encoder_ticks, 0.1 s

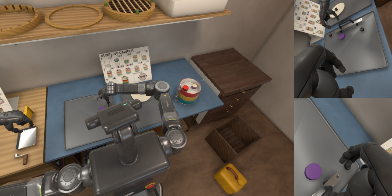R joints 91 18 -89 91 58 -68 56, 546 35 117, 0 0 -100, 93 38 0, 60, tips 15 9 124, 23 84 125, 6 84 125, -10 40 66, -22 39 59. L joints 95 85 -64 89 123 -98 -55, 370 447 270, 0 0 -100, -34 94 0, 18, tips 15 -23 124, 15 -70 125, 6 -44 74, -10 -40 66, -22 -40 59. Torso joints 264. Base. Camera -168 30 985, 57 -26 -78, -36 -93 5
3087,2250,1041,3080,2706,1270,2691,60,15,9,124,23,84,125,6,84,125,-10,40,66,-22,39,59,3127,3014,1315,3064,3450,934,1417,18,15,-23,124,15,-70,125,6,-44,74,-10,-40,66,-22,-40,59,264,0,0,2048

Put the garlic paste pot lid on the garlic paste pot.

3069,2211,1022,3045,2674,1288,2713,60,15,9,124,23,84,125,6,84,125,-10,41,66,-21,39,60,3132,3012,1319,3066,3450,930,1424,18,15,-23,125,15,-70,125,6,-43,74,-10,-40,66,-21,-40,59,261,0,0,2048
